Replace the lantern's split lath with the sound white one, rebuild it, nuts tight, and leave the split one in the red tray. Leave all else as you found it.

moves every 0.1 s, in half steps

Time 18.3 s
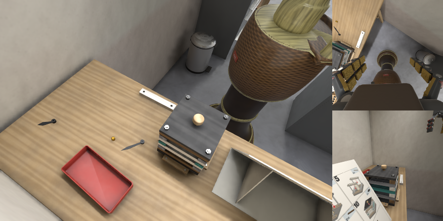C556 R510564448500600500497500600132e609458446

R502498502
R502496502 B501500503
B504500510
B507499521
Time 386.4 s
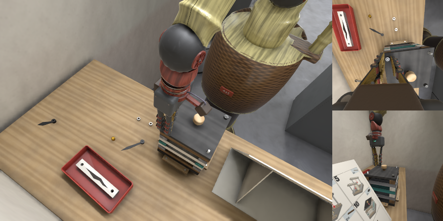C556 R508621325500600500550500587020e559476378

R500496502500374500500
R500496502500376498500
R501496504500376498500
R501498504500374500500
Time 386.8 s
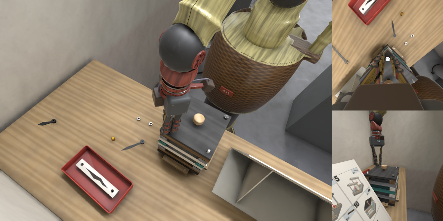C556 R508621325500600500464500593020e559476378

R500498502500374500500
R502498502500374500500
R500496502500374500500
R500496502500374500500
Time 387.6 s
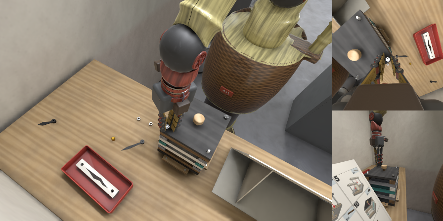C556 R508621325500600500417500444020e559476378

R500496502500374498500
R500496502500378500488
R500498502500390500500
R502498502500410500500
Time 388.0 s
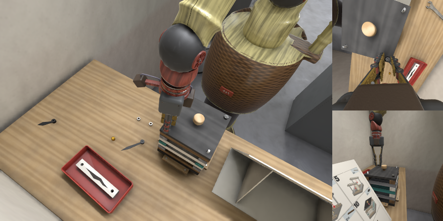C556 R508621325500600500488500401020e559477378

R500498502500448500500
R500496502498480500500
R501496504
hold
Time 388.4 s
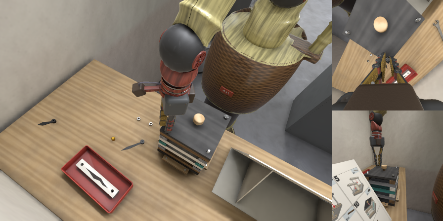C556 R508621325500600500512500401013e559476378

R501496504500502500495
hold
hold
R500496502500548500500
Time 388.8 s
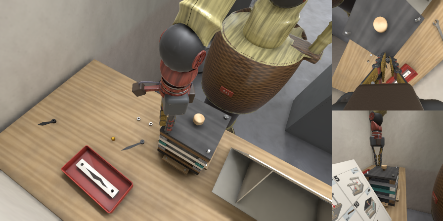C556 R508621325500600499511499401012e559476379

R500496502500596500500
R501496504500620500500
R501496504500622500500
R501496504502622500500
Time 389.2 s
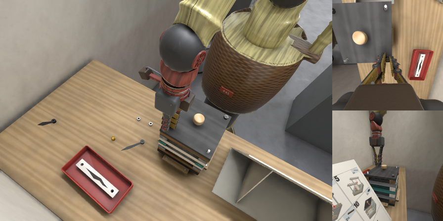C556 R508621325500600499440499420012e559476379

R501496504502622500500
R501496504500622500500
R501496504500622500500
R503496504500622500500
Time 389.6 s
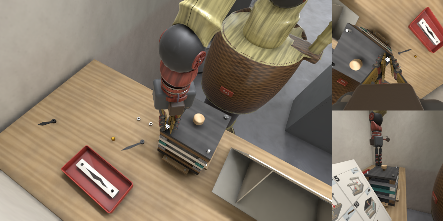C556 R508621325500600500400500495012e559476378

R503496504500622500500
R503496504500622500500
R503496504500622500500
R503496504500622500500
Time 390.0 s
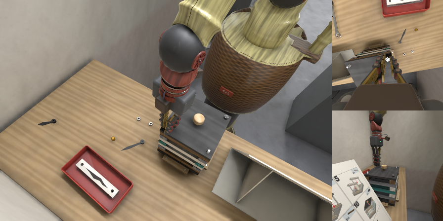C556 R508621325500600500432500573012e559476378

R503496504500622500500
R503496504500622500500
R503496504500622500500
R503496504500622500500
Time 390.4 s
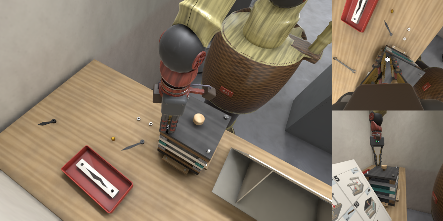C556 R508621325500600500512500599012e559476378

R502496502500622500500
R502498502500622500500
R502498502500622500500
R502498502500622500500
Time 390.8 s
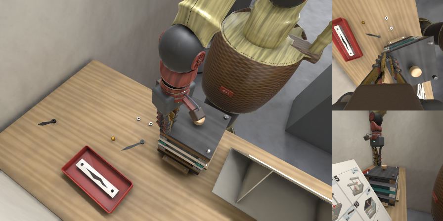C556 R508621325500600500584500555012e558477378

R502498502500622502500
R502496502500622502500
R502496502500614500510
R500496502498574500507
